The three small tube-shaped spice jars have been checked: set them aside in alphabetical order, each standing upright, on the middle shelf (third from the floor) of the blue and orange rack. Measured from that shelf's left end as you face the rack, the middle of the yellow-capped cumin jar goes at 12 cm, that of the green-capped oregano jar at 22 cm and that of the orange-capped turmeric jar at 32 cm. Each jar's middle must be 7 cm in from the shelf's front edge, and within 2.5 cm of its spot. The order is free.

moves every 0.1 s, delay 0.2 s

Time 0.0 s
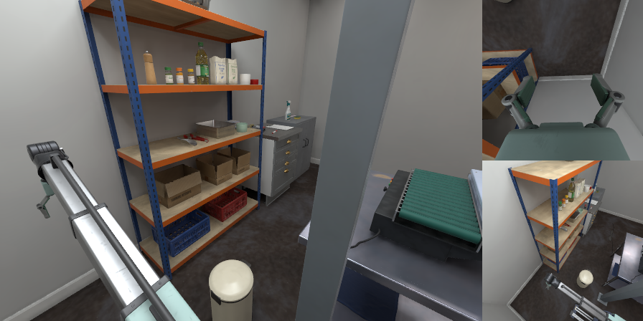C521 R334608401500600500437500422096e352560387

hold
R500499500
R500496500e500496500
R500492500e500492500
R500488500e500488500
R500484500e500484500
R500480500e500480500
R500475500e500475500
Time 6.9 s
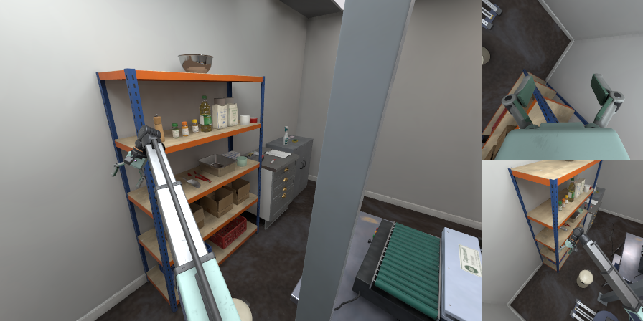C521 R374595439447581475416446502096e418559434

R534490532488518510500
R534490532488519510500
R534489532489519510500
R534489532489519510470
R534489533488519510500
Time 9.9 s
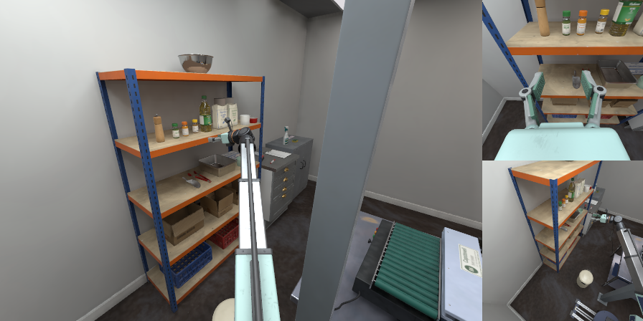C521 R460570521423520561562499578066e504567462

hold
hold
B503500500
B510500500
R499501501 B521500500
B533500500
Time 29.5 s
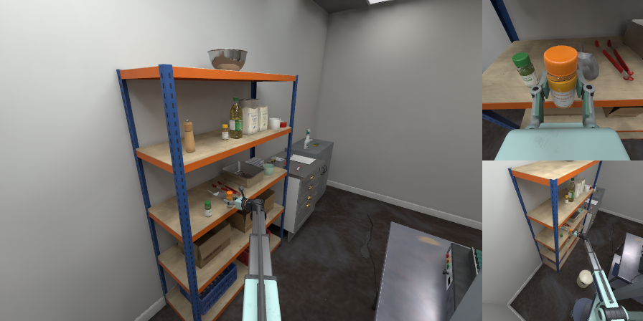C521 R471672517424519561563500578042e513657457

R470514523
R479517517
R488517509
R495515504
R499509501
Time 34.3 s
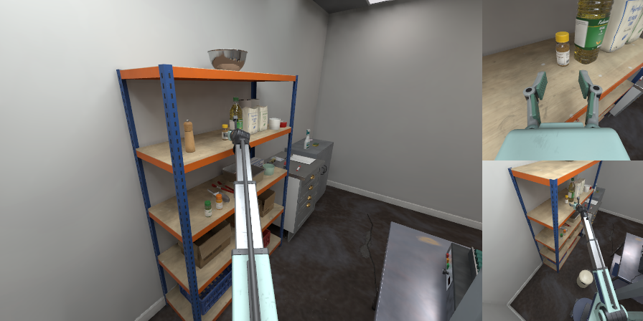C521 R478569545471516594596500529058e496568465

R493502524
hold
hold
hold
R497504508
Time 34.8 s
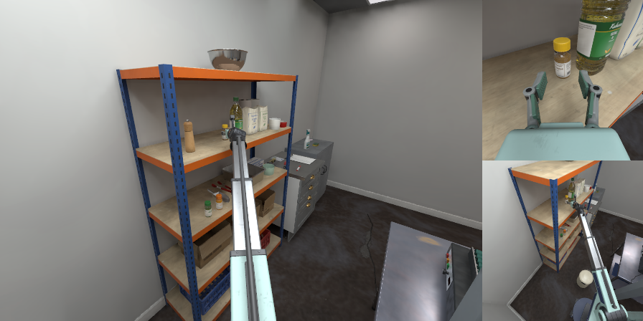C521 R475569553471516594596500529058e493568476

R494508517
R490511531
R488512540500501501500
R488510543
R488508541
R491505533
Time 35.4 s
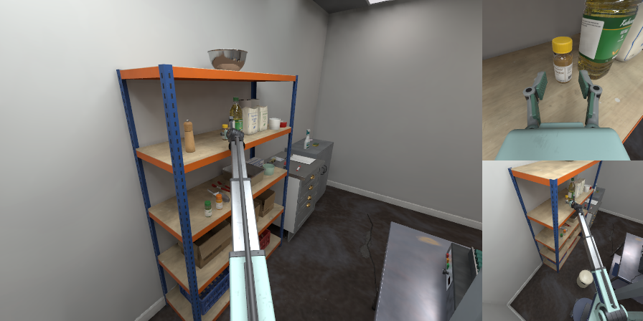C521 R471573566472516595596500529058e489571488

R494503524
R497501513
hold
R499500501
R499500500500500499479
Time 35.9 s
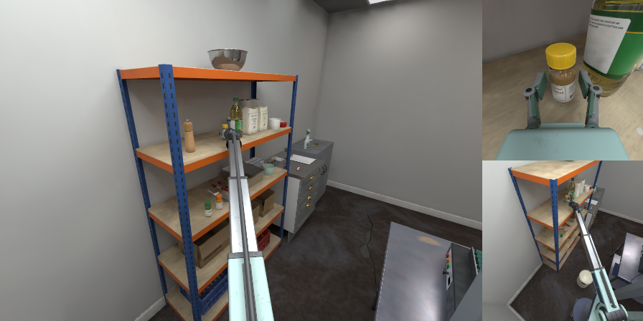C521 R469575575472516595596501528058e487573498

hold
hold
hold
hold
hold
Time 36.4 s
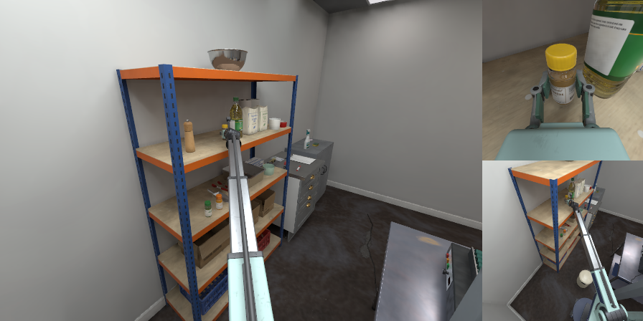C521 R468575576472516595596500528041e487572498

R501498500
R501494499
R501488498
R501483497
R501484497
hold
R500496499
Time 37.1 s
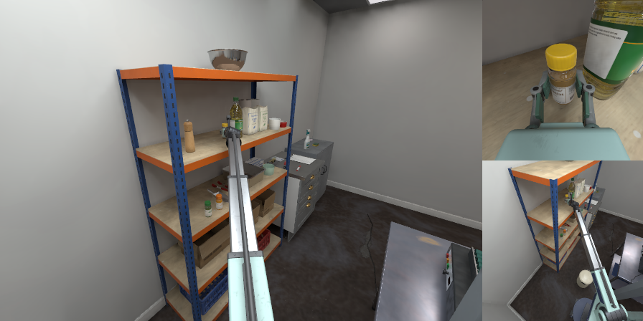C521 R469570575472516595596500528041e487568497

hold
hold
hold
R503500490
R506500479
R511499462
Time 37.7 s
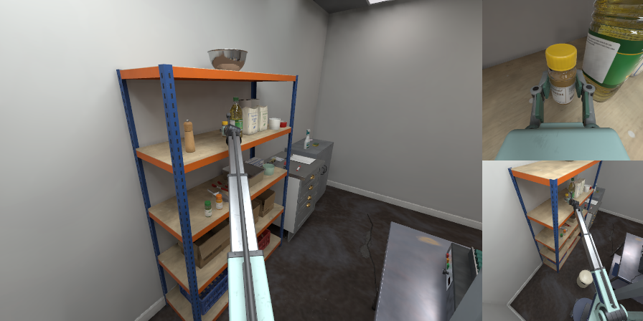C521 R469570573472516595596500528041e487567496

R515499449
R518500440
R519499436
R519499434
R519500434
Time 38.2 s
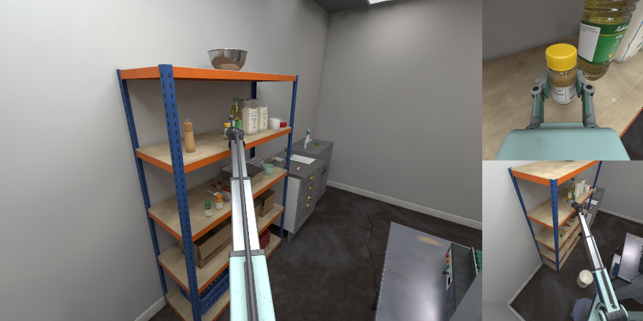C521 R475570553472516595596500528041e493568476

R519500433
R519500434500499500500
R517504434500497501500
R514510434500494501500
R508521438500492500500
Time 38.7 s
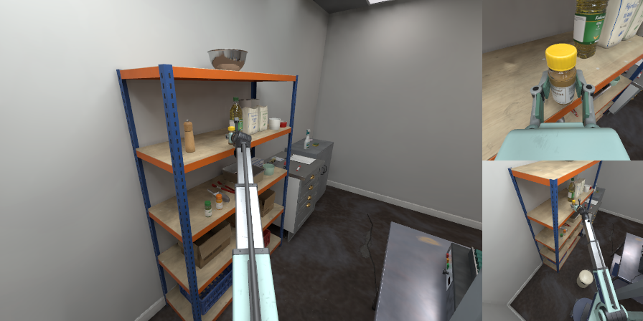C521 R483570525471516594596500529041e501569448

R502531442500490500500
R495542449500489500500
R489550456500488500500
R484555463500487500500
R481558469499486500500
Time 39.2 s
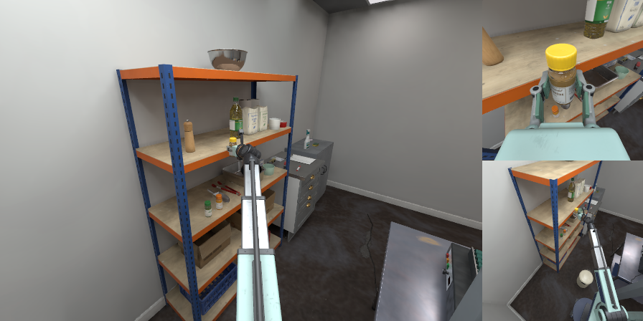C521 R484584501458515589590500543041e508583426

R479560473499486500500
R478561476500486500500
R478562476500486500500
R478562476500486500500
R478561477500487500500
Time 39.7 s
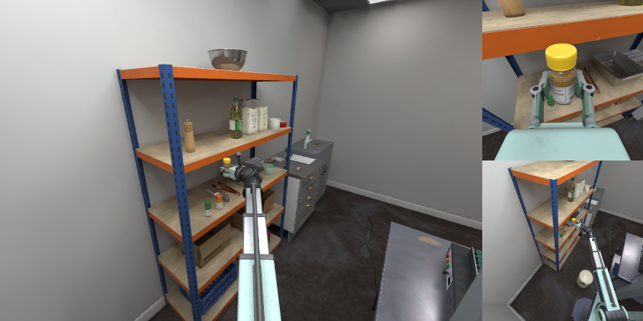C521 R474612488439515578579500562041e509605419

R477561477500488500500
R476561478499488499500
R476561478499489499500
R474561480499491500500
R472561482500493500500
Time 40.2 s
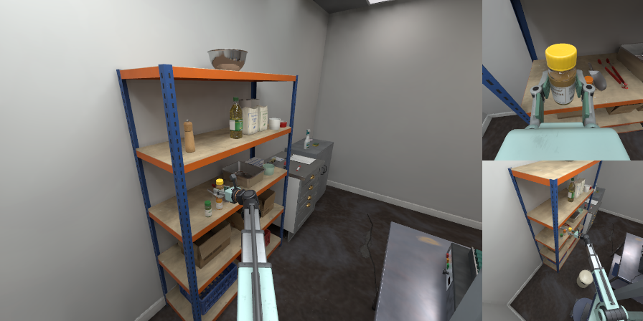C521 R465636479427516567568500573041e507628416

R469560486500495500500
R467559490
R463555497
R458551505
R455540515
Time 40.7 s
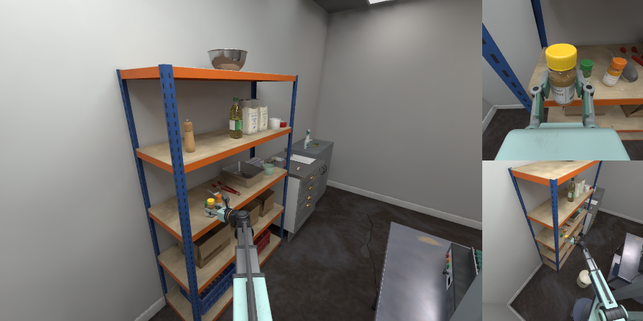C521 R450664473423515562563500578041e498650413

R454529524
R457519528
R463514528
R473515522
R481517515
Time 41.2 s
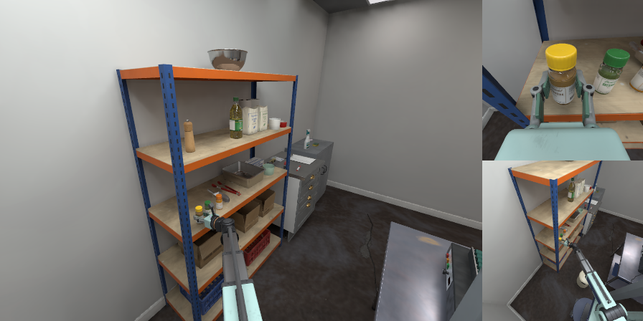C521 R433675482423516562563500578041e482661423

R490517508
R496514503
R499509500
hold
hold
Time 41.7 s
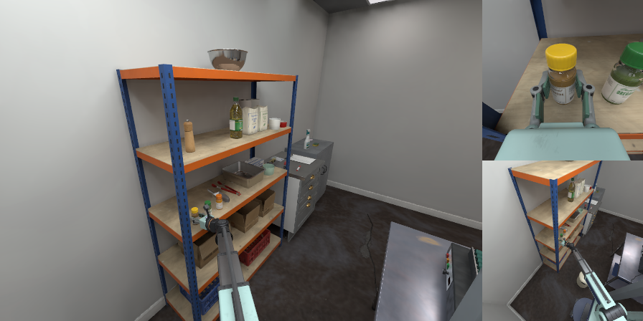C521 R428681486423516562563500578041e477667427

hold
R500502500499500500525
hold
hold
R500500500500500500500
hold
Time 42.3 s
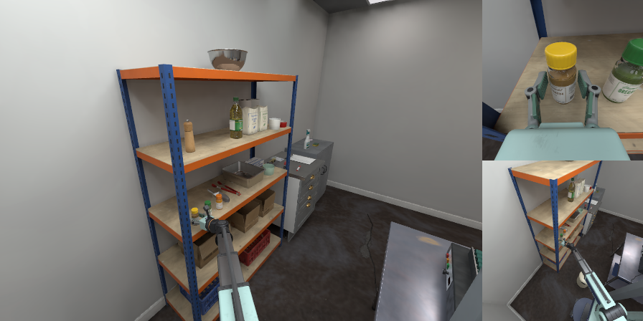C521 R428682486423516562563501578066e477667427

hold
R504499497
R511497491
R522494482
R534491472
R543489465
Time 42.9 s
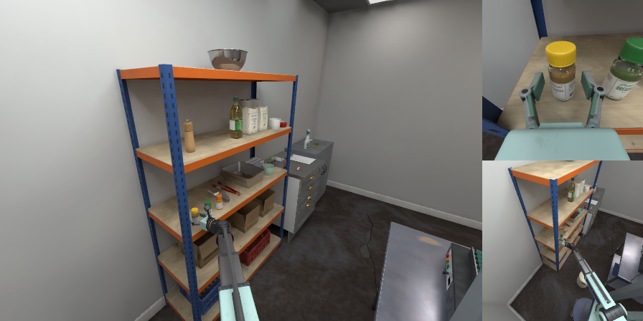C521 R432681484423516562563500578066e480666424

R548486460
R549485460500500500530
R548484460
R543485465
R535487471
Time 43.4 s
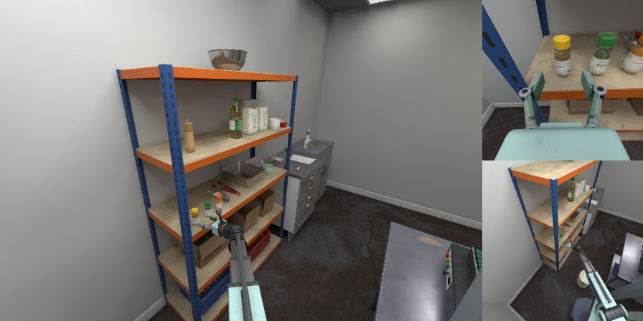C521 R451675468423516562563500578075e497661408

R524492480
R512496489
R505499496
hold
hold
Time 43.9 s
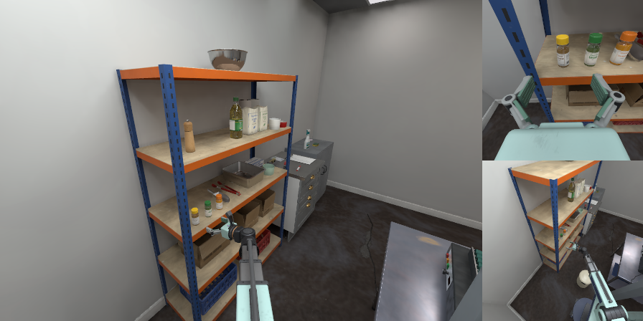C521 R461671459423516562563500578096e506658400

hold
hold
hold
hold
hold
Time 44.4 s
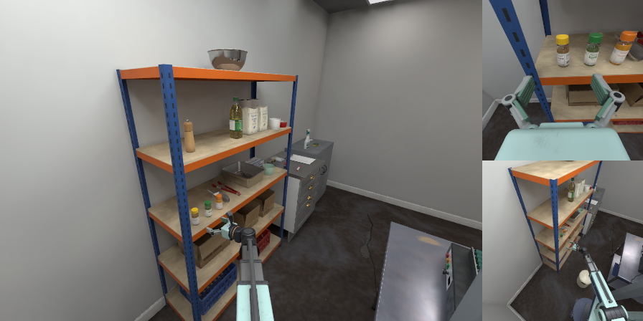C521 R461671459423516562563500578096e506658400

hold
hold
hold
hold
hold
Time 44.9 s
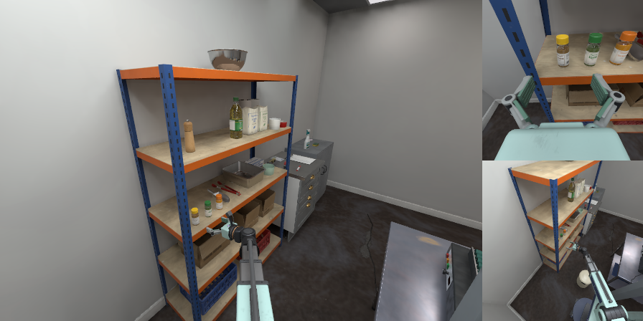C521 R461671459423516562563500578096e506658400

done
